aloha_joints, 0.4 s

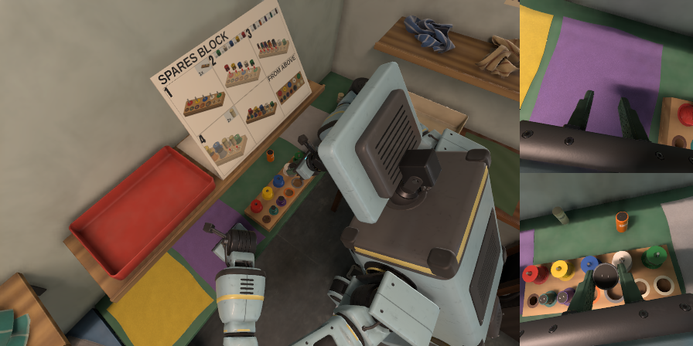R joints 134 21 -85 124 -116 100 100, 491 -44 123, 61 -2 -79, -2 -100 1, 34. L joints 140 68 -100 122 73 -71 -126, 546 306 83, 50 -5 -86, -8 -100 1, 38. Torso joints 268. Base. Camera 235 456 969, 35 -41 -84, -82 -57 -6
[2.448, 1.179, -1.742, 2.130, 1.279, -1.232, -2.207, 0.35, 2.333, 0.374, -1.490, 2.161, -2.033, 1.752, 1.737, 0.31, 0.268, 0.000, 0.000, 0.000]

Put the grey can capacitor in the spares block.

[2.449, 1.178, -1.741, 2.130, 1.280, -1.233, -2.207, 0.35, 2.340, 0.374, -1.546, 2.194, -1.953, 1.715, 1.826, 0.20, 0.267, 0.000, 0.000, 0.000]
